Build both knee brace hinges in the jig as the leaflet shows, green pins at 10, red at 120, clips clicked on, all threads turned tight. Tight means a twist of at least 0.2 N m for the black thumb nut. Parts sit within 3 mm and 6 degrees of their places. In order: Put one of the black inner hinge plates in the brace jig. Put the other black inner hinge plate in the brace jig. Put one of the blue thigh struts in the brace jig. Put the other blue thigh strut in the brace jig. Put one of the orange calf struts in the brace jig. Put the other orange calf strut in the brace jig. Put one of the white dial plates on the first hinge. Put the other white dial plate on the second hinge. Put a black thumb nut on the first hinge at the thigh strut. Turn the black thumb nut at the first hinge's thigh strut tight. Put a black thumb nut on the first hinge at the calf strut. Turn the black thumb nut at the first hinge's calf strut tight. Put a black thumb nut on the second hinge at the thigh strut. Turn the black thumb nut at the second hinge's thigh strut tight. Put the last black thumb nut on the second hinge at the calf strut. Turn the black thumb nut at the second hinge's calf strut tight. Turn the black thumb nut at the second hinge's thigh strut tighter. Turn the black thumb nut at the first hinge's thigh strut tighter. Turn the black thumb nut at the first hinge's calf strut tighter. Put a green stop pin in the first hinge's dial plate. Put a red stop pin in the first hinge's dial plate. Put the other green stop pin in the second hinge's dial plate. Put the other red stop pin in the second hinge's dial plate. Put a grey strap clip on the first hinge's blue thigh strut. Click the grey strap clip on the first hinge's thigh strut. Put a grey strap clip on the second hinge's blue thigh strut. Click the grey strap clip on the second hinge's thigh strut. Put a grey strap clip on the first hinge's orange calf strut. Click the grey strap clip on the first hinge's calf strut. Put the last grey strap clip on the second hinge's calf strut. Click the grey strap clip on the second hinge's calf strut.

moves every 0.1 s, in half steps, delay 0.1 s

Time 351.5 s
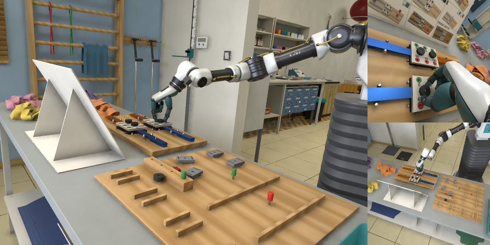C514 R481564518500600500401500484011t514528625i516563626m507544569r490542562l478541556e581508551

Rt501496499i500505500
Rt497497499i503503500
Rt491500500i509500500
Rt486504500i513496500
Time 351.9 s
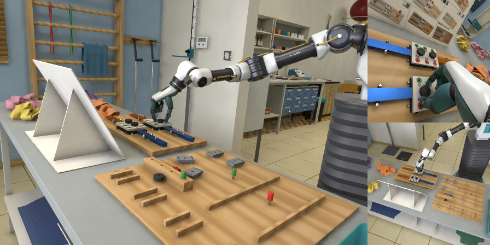C514 R481564518500600500401500484017t513524624i517568626m507544569r490542562l478541556e581508551

Rt487507500i513493500
Rt493508500i506493500
Rt502510499i498490498
Rt509513499i493488497
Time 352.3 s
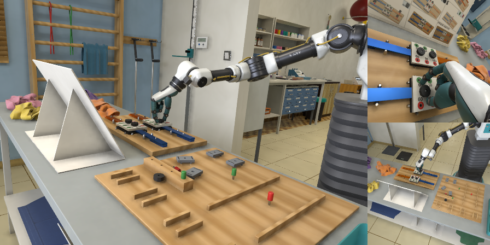C514 R481564518500600500401500484006t499531624i531560626m507544569r490542562l478541556e581508551

Rt510512498i493488496
Rt510507500i495491497
Rt511506499
Rt512507499i495492497
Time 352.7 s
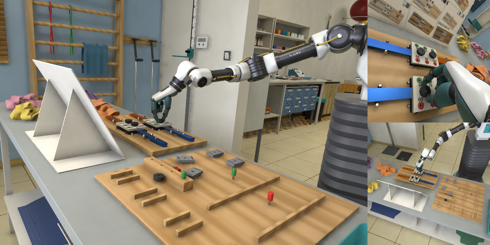C514 R481564518500600500401500484002t502534624i527558626m507544569r490542562l478541556e581508551

Rt512507498i494491496
Rt512508497i493491496
Rt512510497i493490496
Rt512511497
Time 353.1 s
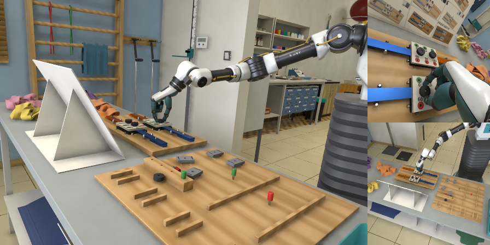C514 R481564518500600500401500484008t507530624i522561626m507544569r490542562l478541556e581508551

Ri497489496
Rt509513496
Rt504498500i497503500
Rt503495500i498506500
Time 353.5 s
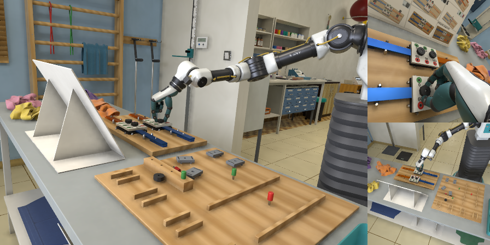C514 R481564518500600500401500484011t512527624i516563626m507544569r490542562l478541556e581508551

Rt501496500i500505500
Rt494499500i506502500
Rt488503500i512497500
Rt486507500i514494500
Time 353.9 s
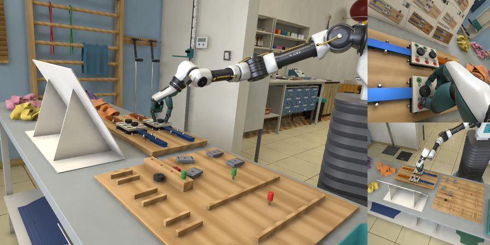C514 R481564518500600500401500484017t510524625i519567626m507544569r490542562l478541556e581508551

Rt491508500i509493500
Rt499509499i501492499
Rt507511499i495489497
Rt510512498i493487496
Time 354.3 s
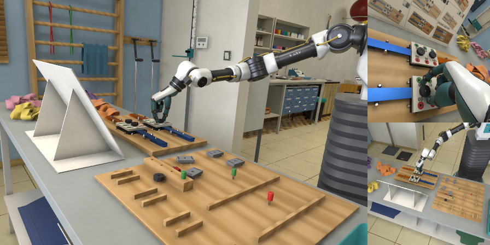C514 R481564518500600500401500484003t500534624i530559626m507544569r490542562l478541556e581508551

Rt511507499i495491497
Ri495491497
Rt511506499i495491497
Rt512507498i494491496
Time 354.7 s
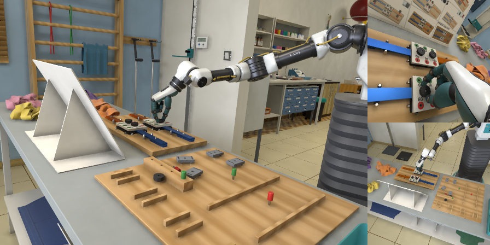C514 R481564518500600500401500484002t503534624i527558626m507544569r490542562l478541556e581508551

Ri493491496
Rt513509498i493491496
Rt513510497i494490496
Rt514511497
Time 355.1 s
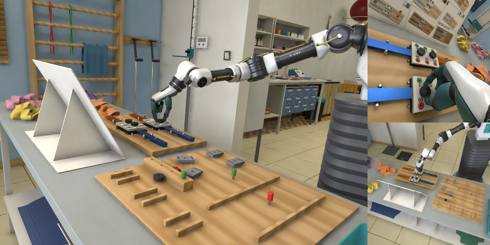C514 R481564518500600500401500484008t505530624i520561626m507544569r490542562l478541556e581508551

Ri498489497
Rt509510497i499490497
Rt507503499i498498499
Rt507496500i498505499
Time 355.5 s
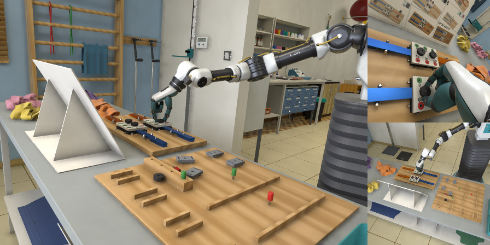C514 R481564518500600500401500484010t508529624i517562626m507544569r490542562l478541556e581508551

Rt506495501i498506500
hold
R504496499t501498500
hold
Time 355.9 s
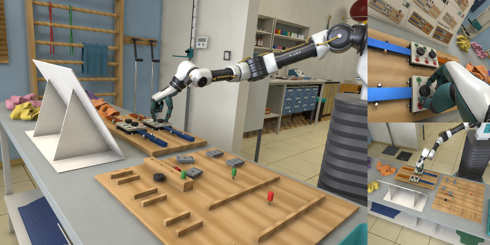C514 R481564518500600500401500484018t515524625i515568626m507544569r490542562l478541556e581508551

hold
Rm500500501
Rt500501500i500501499m500500502r500500502l501499502
Rl501498503
R504494501t500499500i500503499m500500502r500500502
R504490501i500503500m499500502
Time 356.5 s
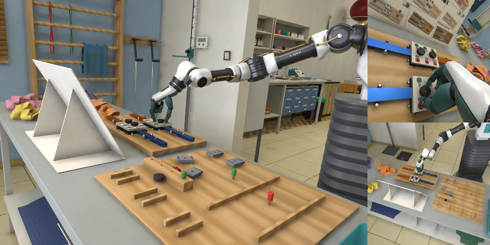C514 R481564518500600500401500484018t515524624i515569625m507544571r490542564l479539559e581509551

R504480499t500496500i500504500r500499501l500500501
R507460495500496500500m500500502
R512446488500492500500r500499501
R520456474502480502500m500499501r500499501
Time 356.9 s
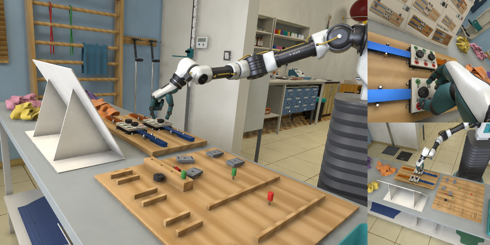C514 R481560517500600500402500482023t515520624i515573625m506544573r490541565l479539560e581506553

R529480460500470500500
R534496451500464500500
R533496447500462500500
R535496445500460500500
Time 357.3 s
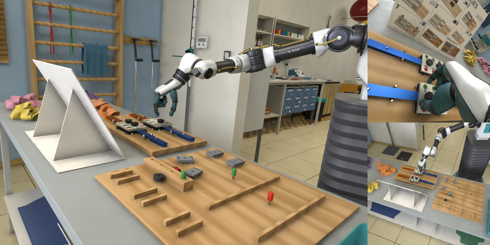C514 R486556509499600500407500463024t515520624i515574625m506543574r490540566l479539560e580500557

R535494445498460500500
R535494447498460500500
R535496447500460500500
R535496447500460500500
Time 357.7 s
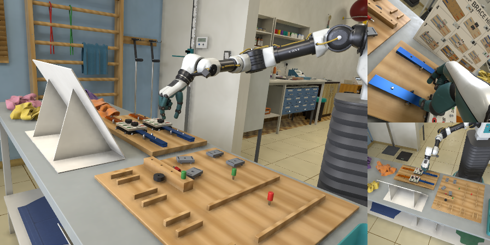C514 R492556498499600500421499439024t515520624i515574625m506543574r490540566l479539560e580500556

R535496445500462500500
R535496447500462498500
R535498447500460498500
R533496447500460500500
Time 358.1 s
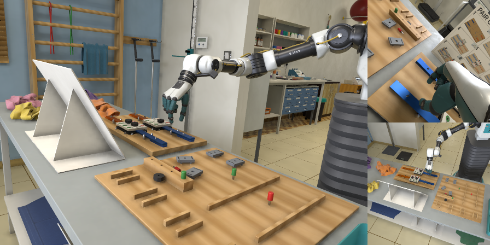C514 R498556487500600500440500420024t515520624i515574625m506543574r490540566l479539560e580505552

R533496447500462500500
R535496445500462500500
R533496447500460500500
R533496447500460500500
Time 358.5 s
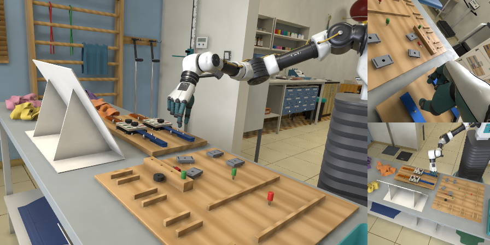C514 R505556477500600500463500407024t515520624i515574625m506543574r490540566l479539560e580511543

R535496447500460500500
R535496445500462500500
R533496447500462500500
R533496447500462500500
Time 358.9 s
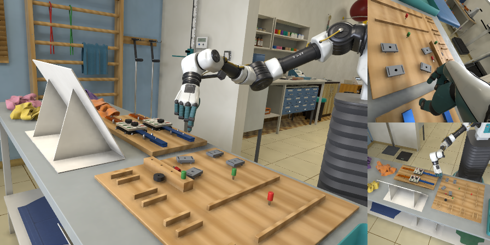C514 R511556466500600500490500400024t515520624i515574625m506543574r490540566l479539560e580515531

R531496450500462500500
R527494460500470500500
R519494472500480500500
R510496490500490500500
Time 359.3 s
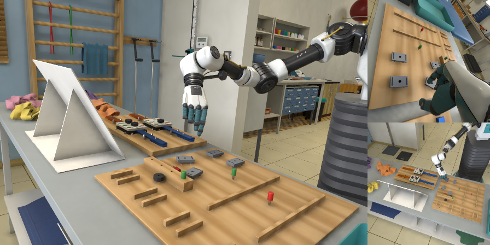C514 R516556456500600500513500401024t515520624i515574625m506543574r490540566l479539560e580516518

hold
R504496501
hold
hold
B500498502
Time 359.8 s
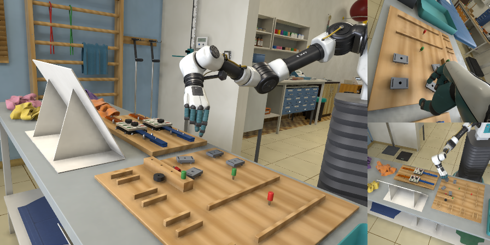C514 R516556455500600500516500401024t515520624i515574625m506543574r490540566l479539560e580515516

B499494506
B498488511
B498481517
B497475523
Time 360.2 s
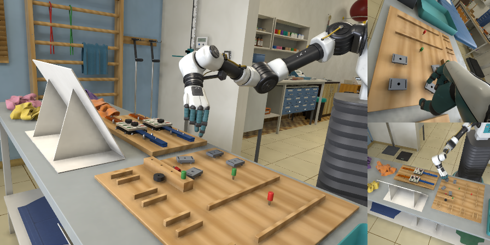C514 R516556454500600500518500402024t515520624i515574625m506543574r490540566l479539560e578515515

B497469528
B496464533
B496460536
B495457540
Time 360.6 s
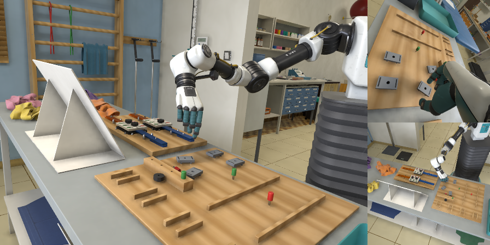C514 R509556447500600500527500404024t515520624i515574625m506543574r490540566l479539560e564515513

B496454543
B496451546
B495450546
B495450546
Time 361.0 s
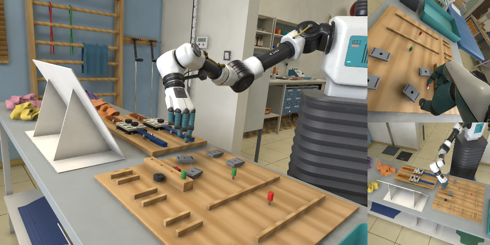C514 R503556437500600500537500407024t515520624i515574625m506543574r490540566l479539560e552515509

B495449546
B496451545
B496454543
B496456541
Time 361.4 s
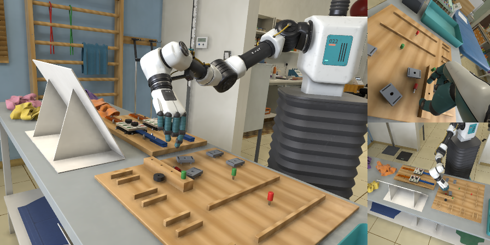C514 R496556424500600500549500413024t515520624i515574625m506543574r490540566l479539560e535515502

B496460537
B496465532
B496470528
B497475523
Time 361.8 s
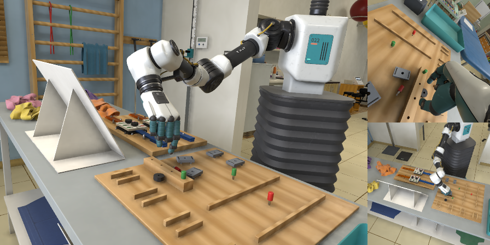C514 R492557412500600500559500419024t515520624i515574625m506543574r490540566l479539560e520516493

B498481518
B499487512
B499493506
hold
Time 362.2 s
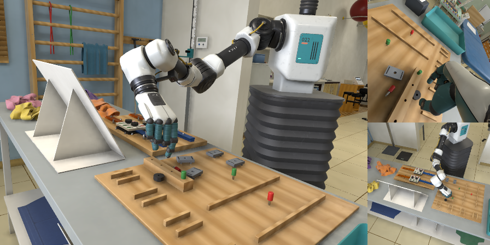C514 R490556407500600500563500422024t515520624i515574625m506543574r490540566l479539560e516516491

hold
hold
hold
hold
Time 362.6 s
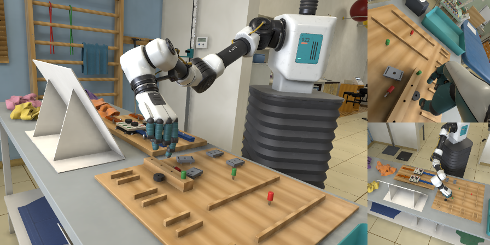C514 R491556407500600500563500422024t515520624i515574625m506543574r490540566l479539560e516516491

R498520500
R496542499
R498556500
R498552500
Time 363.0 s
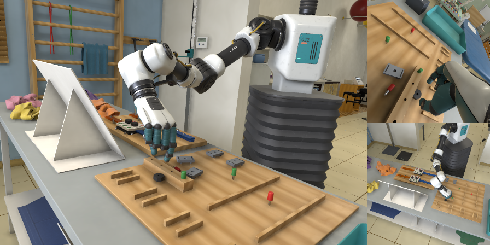C514 R490561406500600500563500422024t515520624i515574625m506543574r490540566l479539560e517516489

R502542502
R502530502
R503520504
R503514504
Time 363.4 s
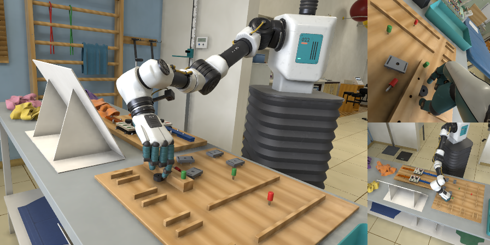C514 R489570406500600500563500422024t515520624i515574625m506543574r490540566l479539560e520517487

R503510504
R503506504
R503502504
hold
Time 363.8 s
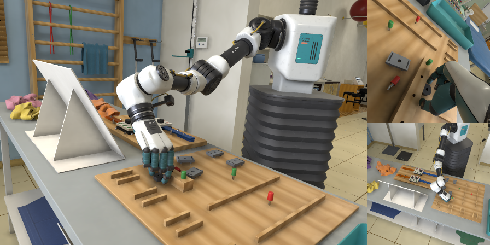C514 R489573406500600500563500422024t515520624i515574625m506543574r490540566l479539560e520517486

hold
Rt500505500i500496500
hold
hold
R503496504500498500500t500504500i500496500
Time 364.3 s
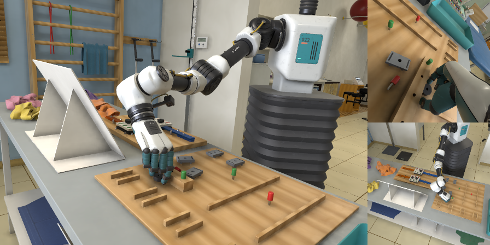C514 R489574406500600500563500422019t515523624i515571625m506543574r490540566l479539560e520517486

hold
Rt500504500i500496500
Rt500504500i500496500
Rt500504500i500496500
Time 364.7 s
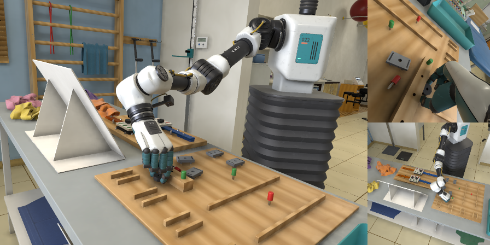C514 R489573406500600500563500423015t515526624i515568625m506543574r490540566l479539560e521516485

Rt500504500i500495500
Rt500501500i500498500
Rt501505498i501494498m500500499r500500499l500500499
Rt501509497i502490497m500500497r500500497l500500497
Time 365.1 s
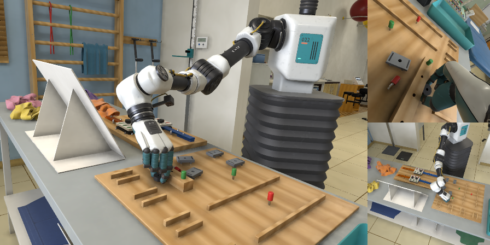C514 R489573406500600500563500423011t515529625i515567626m506543574r490540566l479539560e521516485

Rt501511497i502489497l501500497
Rm500500497r500500497
Ri501490497m500500497r500500497l501501498
R503490504m500500497l501500498
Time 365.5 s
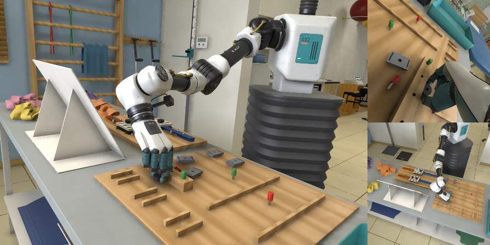C514 R489574406500600500563500423010t515530624i516566625m506543571r490540563l479539557e521516485

R503480504m500500497r500500497l500500498
R502456502m500500497l500500498
R502434502m500500497r500501497l500500498
R503422504
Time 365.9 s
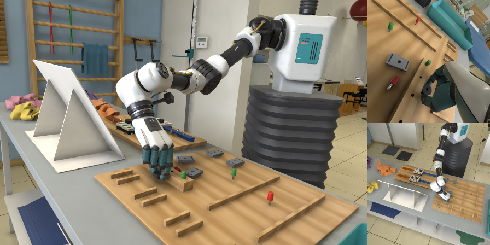C514 R489570406500600500563500423010t515530624i516565625m506543567r490540560l479540554e520516486

R505424503m500501498r500501498l500501498
R503448504
hold
Rm500501499r499501499l500501499
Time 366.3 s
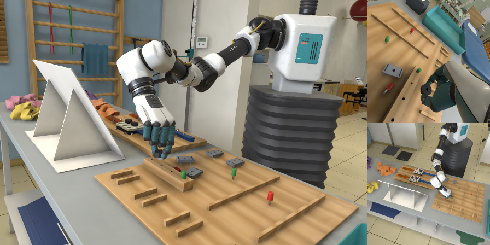C514 R489557406500600500563500423010t515530624i516565625m506544564r490541557l479541552e517514489

R502496502
hold
Rr500502499 B500501497
B500505489
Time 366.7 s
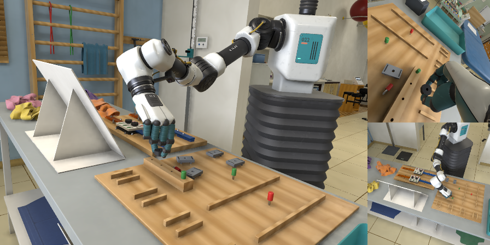C514 R489557406500600500563500423011t515530624i516565625m506545563r490542556l478541551e517514488

B500511476
B500517463
B500522451
B500526441
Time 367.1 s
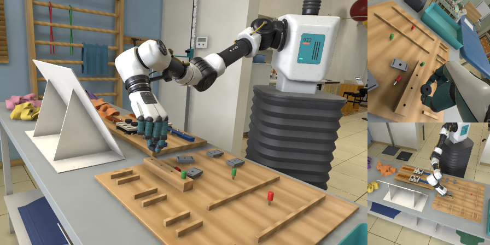C514 R484557417500600500557500418011t515530624i516565625m506545563r490543556l478542551e518515495

B501530432
B501533426
B501534422
B501535419
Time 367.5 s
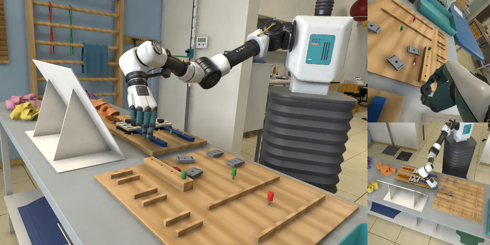C514 R476557445500600500540500408011t515530624i516565625m506545563r490543556l478542551e524514514

B502536419
B501534423
Rt503510498 B501532428
B501529434
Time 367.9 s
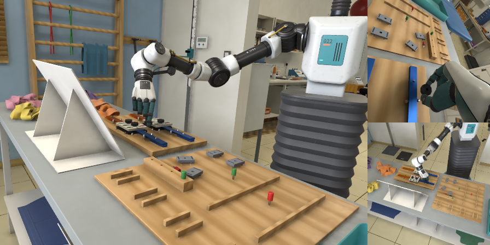C514 R474557479500600500518500402011t515530624i516565625m506545563r490543556l478542551e536514535

B500525443
B500521453
Rt500511497i501491498 B500515465
B500509479
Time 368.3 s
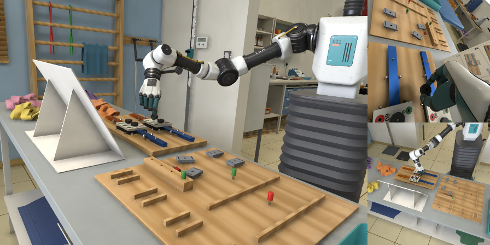C514 R476557501500600500502500400011t517530624i516565625m506545563r490543556l478542551e547514548

hold
hold
hold
hold
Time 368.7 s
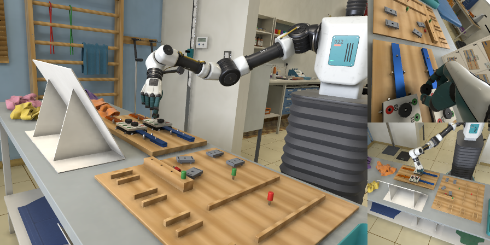C514 R477557505500600500500500400010t516530624i516566625m506545563r490543556l478542551e550514551

hold
hold
hold
hold
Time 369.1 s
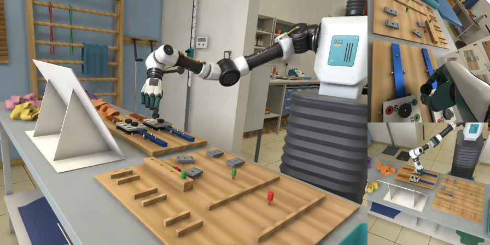C514 R477557505500600500500500400010t516530624i516566625m506545563r490543556l478542551e550514551

R501496518500508500500
R497494539500518500500
R494494566500530500500
R491494583500538500500
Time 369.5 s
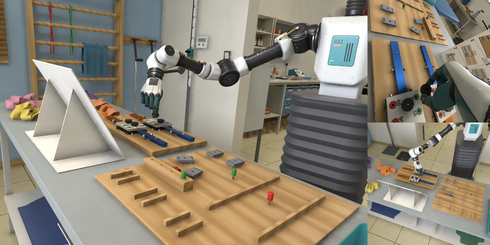C514 R476557510500600500492500400010t516530624i516566625m506545563r490543556l478542551e551515556

R491496585500538500500
R492498577500536500500
R497510549500524500500
R501522526500512502500
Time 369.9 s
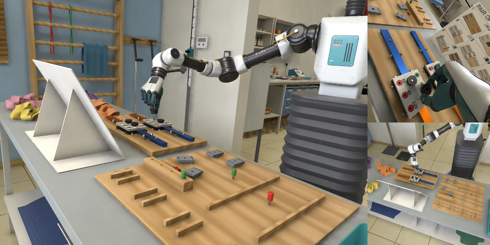C514 R474558527500600500466500406010t516530624i516566625m506545563r490543556l478542551e555511577

R501520508
hold
hold
R504496499500500500500
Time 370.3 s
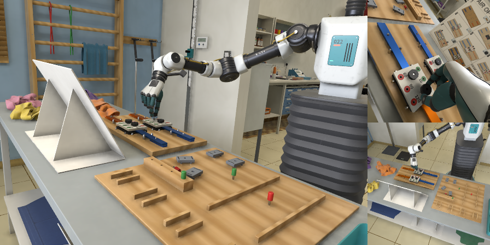C514 R473561527500600500465500406010t516530624i516566625m506545563r490543556l478542551e555512578

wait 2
R504496499500502500500
R506500499
R506504499
R504506499
R502506500
